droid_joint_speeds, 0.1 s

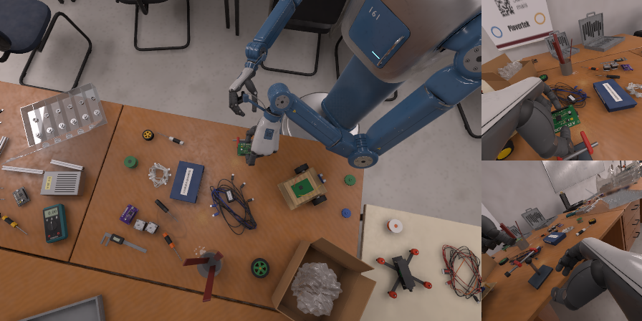R joints -20 36 -12 116 57 -22 39, 542 -174 840, 20 84 -50, 97 -23 0, 40, tips 21 36 176, 34 97 178, 9 97 178, -15 57 94, -31 55 84. L joints 25 7 -46 112 -20 -111 99, 675 13 947, 31 -20 -93, -56 -83 -1, 29, tips 23 -32 157, 23 -101 158, 9 -64 89, -14 -61 79, -31 -59 72. Torso joints 485. Camera 869 260 1977, -14 -21 -97, -83 55 0

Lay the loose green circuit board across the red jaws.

[0.00, -0.01, 0.00, 0.00, -0.01, -0.01, 0.00, 0.71, 0.000, 0.000, 0.000, 0.000, 0.000, 0.000, 0.000, 0.000, 0.000, 0.000, 0.000, 0.000, 0.000, 0.000, 0.000, -0.08, -0.18, -0.18, -0.04, -0.19, -0.08, 0.09, 0.90, 0.000, 0.000, 0.000, 0.000, 0.000, 0.000, 0.000, 0.000, 0.000, 0.000, 0.000, 0.000, 0.000, 0.000, 0.000, 0.000]
